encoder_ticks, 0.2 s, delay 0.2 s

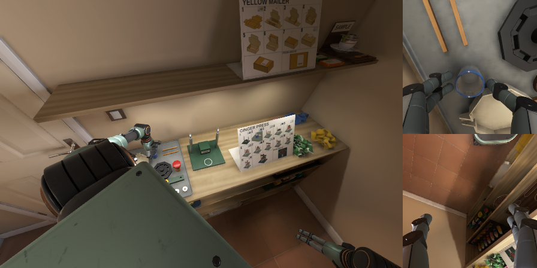R joints -8 10 119 9 -96 -85, 421 -269 1036, 25 0 -97, 0 100 0, 126, tips 0 -75 146, 12 74 147, -12 74 147. L joints -8 53 54 64 -62 7, 293 663 907, 0 0 -100, -77 -63 0, 56, tips 0 37 145, 12 -36 146, -12 -36 146. Torso joints 945. Base. Head 41 48. Camera 111 54 1705, 50 44 -74, 66 -75 0
1956,2161,3407,2154,953,1081,126,0,-75,146,12,74,147,-12,74,147,1957,2653,2662,2771,1338,2130,56,0,37,145,12,-36,146,-12,-36,146,945,0,0,2048,2520,2593

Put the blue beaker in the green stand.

1956,2161,3407,2154,953,1081,126,0,-75,146,12,74,147,-12,74,147,1962,2648,2657,2762,1341,2129,43,0,31,145,12,-28,147,-12,-28,147,945,0,0,2048,2518,2593
